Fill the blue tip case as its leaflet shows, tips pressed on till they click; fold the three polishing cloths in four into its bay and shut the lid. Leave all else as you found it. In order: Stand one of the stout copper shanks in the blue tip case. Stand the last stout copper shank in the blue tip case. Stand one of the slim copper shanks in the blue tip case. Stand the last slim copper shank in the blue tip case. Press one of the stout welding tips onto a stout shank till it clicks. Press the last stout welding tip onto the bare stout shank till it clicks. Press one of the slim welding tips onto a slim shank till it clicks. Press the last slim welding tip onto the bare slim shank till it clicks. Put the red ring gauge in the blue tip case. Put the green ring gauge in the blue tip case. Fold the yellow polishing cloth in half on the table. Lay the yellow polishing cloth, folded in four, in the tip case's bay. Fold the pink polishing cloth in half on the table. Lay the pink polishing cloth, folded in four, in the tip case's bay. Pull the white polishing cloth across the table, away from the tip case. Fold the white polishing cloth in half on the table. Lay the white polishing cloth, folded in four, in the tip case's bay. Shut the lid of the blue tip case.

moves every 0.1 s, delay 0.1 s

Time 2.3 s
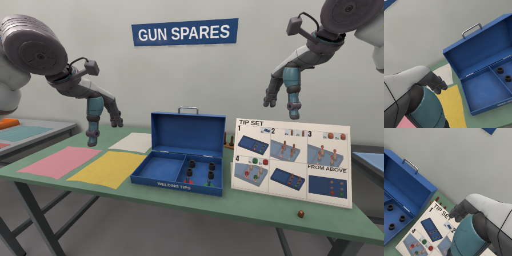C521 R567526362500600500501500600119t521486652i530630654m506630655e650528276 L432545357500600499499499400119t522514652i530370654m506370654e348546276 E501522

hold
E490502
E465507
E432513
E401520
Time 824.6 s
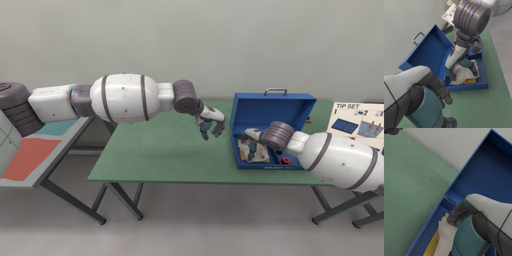C543 R571651370500600500500500600090t521503653i530613655m505613654e655584263 L521619363500600499413499450029t521467653i530418655m506417654e388552320 E500544

R498500499500501500500
hold
R499500500500501500500
hold
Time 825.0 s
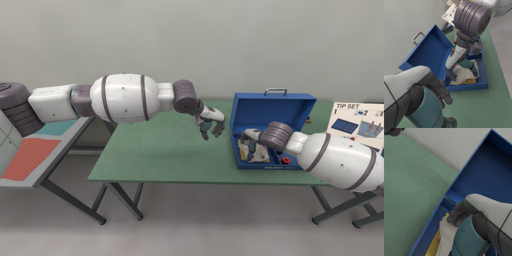C543 R571651370500600500501500600090t521503653i530613655m505613654e655585263 L521619363500600499413499450029t521467653i530418655m506417654e388552320 E500544

R500498500
R500494500
R500490500
R501486499
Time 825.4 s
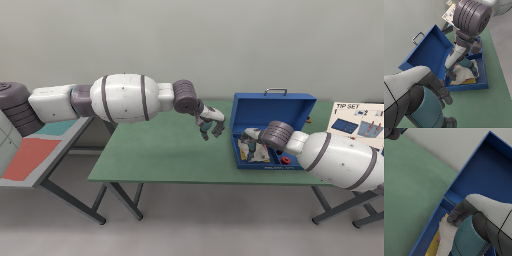C543 R570649370500600500502500600090t521503653i530613655m505613654e655585263 L521619363500600499413499450029t521467653i530418655m506417654e388552320 E500544

R502482499e504489502
R504477498
R506472497499499500500
R510467495499498500500
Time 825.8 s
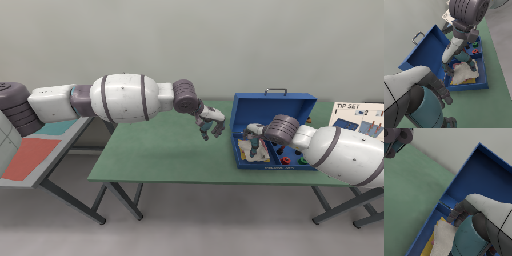C543 R572641369500600500502500600090t521503653i530613655m505613654e657580263 L521619362500600499413499450029t521467653i530418655m506417654e388552320 E500544

R514463493500498500500
R516463492500498500500
R516463492500497500500
R515468493
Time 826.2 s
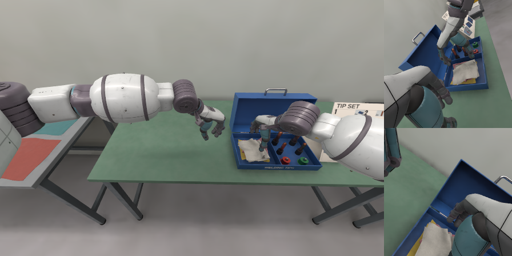C543 R578626366500600500498500600090t521503653i530613655m505613654e661572259 L521619362500600499413499450029t521467653i530418655m506417654e388552320 E500544

R513473494499499500500
R509481495
R507487496
R503493498
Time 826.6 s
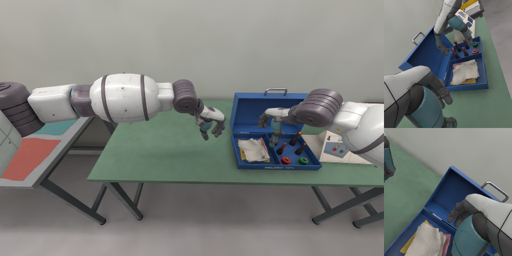C543 R582615363501600500497500600090t521503653i530613655m505613654e665564255 L521619362500600499413499450029t521467653i530418655m506417654e388552320 E500544

R501497500
hold
hold
R506499497500500501500 L500498500t500503500i500497500m500497500
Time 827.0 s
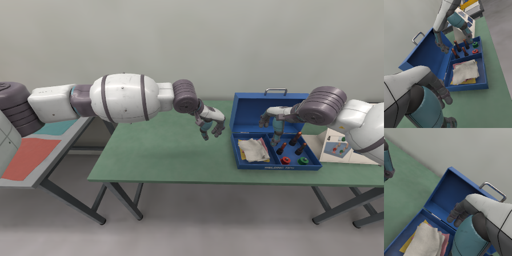C543 R583614363500600499497501600090t521503653i530613655m505613654e665563254 L521619362500600499413499450029t521467653i530418655m506417654e388552320 E500544

R513498494 L501495501501499499500t500505500i500495500m500495500
R520496489 L502492501
R523496485 L503491500500498500500
R530494481501500500500 L504489502500497500500
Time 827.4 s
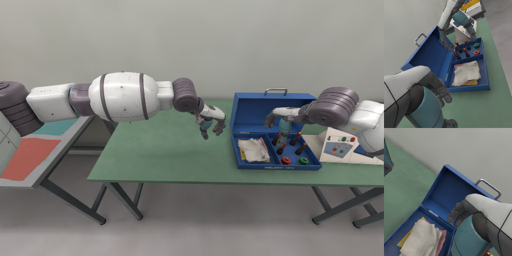C543 R589613360500600500497500600090t521503653i530613655m505613654e667560249 L521617363500600500414500449038t521471653i530413655m506413654e388552320 E500544

R534494477 L506486504501496499500t500500501
R539493475500501500500 L509482505501495499500
R541493473 L511479506501494498500
R542493473499501501500 L514477507502493498500e511490506
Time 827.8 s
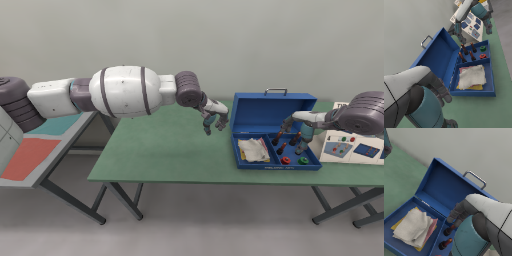C543 R604610350500600500497500600090t521503653i530613655m505613654e672547233 L524610365502600501417502444039t521472653i530413655m506412654e390550321 E500544

R543494474500501501500 L516476508502491497500e513489507
R542496476500502500500 L519474510503490497500
R541498477e496469464 L520476510503490497500
R539498480500502500500 L521475511503490497500
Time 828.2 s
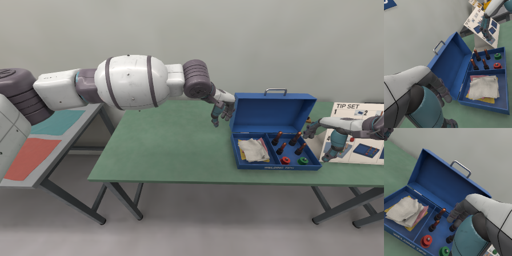C543 R622608340500600500499500600090t521503653i530613655m505613654e673530214 L531600369505600505426507433038t521471654i530413655m506412654e395546324 E500544

R539499482 L522477511503490497500
R540500483499503500500 L522479511503490497500
R541501483499503500500 L522482511503491498500e524491509
R541501483500503500500 L523485512503491498500e525491509
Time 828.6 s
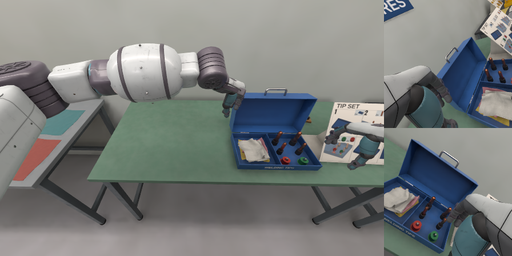C543 R639608332500600500502500600090t521503653i530613655m505613654e670518202 L541591374509599509437513423038t521471654i530413655m506412654e404544328 E500544

R541500484500504500500 L525486512504492498500
R540501484500504500500e494488484 L527488513504491498500
R538500486500504500500e495491485 L529487514504491498500
R535500487500504500500 L532488515504491498500
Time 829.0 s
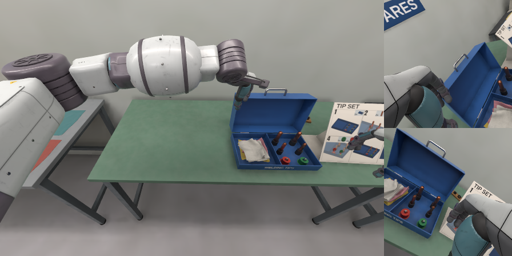C543 R656608325500600500507500600090t521503653i530613655m505613654e668511195 L552584380510598515448518417038t521471654i530413655m506412654e416541332 E500544

R532500488500504500500 L533489515504491498500
R527500491500503500500 L534489516504491498500e542494507
R524500493500503500500 L534490517504491498500e542492505
R519500494500503500500 L534490517504491499500
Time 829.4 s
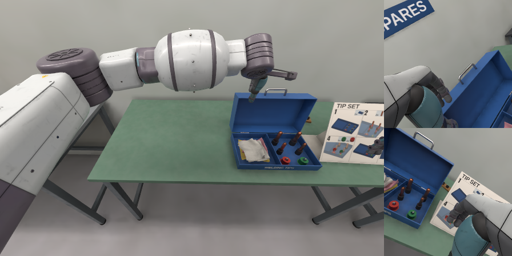C543 R669608321499600500512500599090t521503653i530613655m505613654e666508190 L565579387510597521460523411038t521471654i530413655m506412654e432539335 E500544

R517499496500503499500 L534491517504492499500
R512501497 L533494516504493499500
R509500498500502500500 L531496517504493499500e540497499
L528497517503493499500e537496497
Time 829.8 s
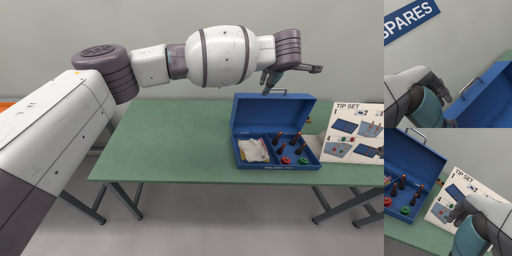C543 R675608319499600500517500599090t521503653i530613655m505613654e665507189 L581576395509596527472528408038t521471654i530413655m506412654e454537336 E500544

R501500499 L526498517503494499500e535498496
L525499517503495499500e535499496
L524502517503495500500
L523503518502495500500
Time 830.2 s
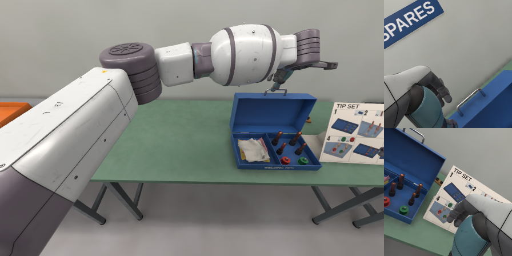C543 R676608319499600500517500599090t521503653i530613655m505613654e665507189 L592575403507595531480531407038t521471654i530413655m506412654e470536334 E500544

L523503519502496500500
L521505518502496499500
L518505517502497499500
L514505514502498500500
